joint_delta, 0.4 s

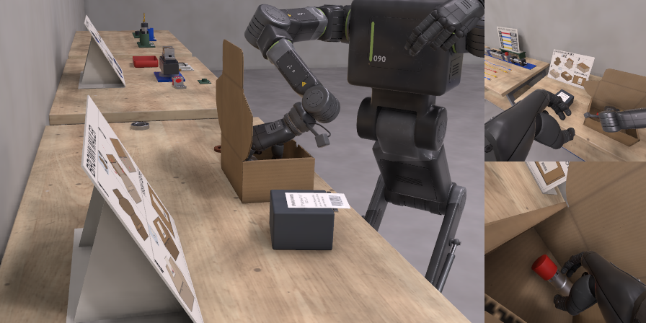R joints 95 6 -122 75 64 -96 105, 543 -142 30, -14 -41 -90, 77 -62 16, 43, tips 15 18 124, 23 76 125, 6 76 125, -10 41 64, -21 39 59. L joints 70 56 -30 114 85 -82 63, 458 191 341, 0 -63 -78, -100 0 0, 22, tips 15 -28 124, 24 -65 125, 6 -65 125, -10 -40 66, -22 -39 60. Torso joints 303. Base. Camera 1706 615 495, -79 -54 -31, -57 82 1

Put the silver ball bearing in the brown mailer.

R522509513518509483491501t500500500i500500500m500501500r500500502l501500500 L500500500500500500500499i500500500m501500500r500500500l500500500 B500500500
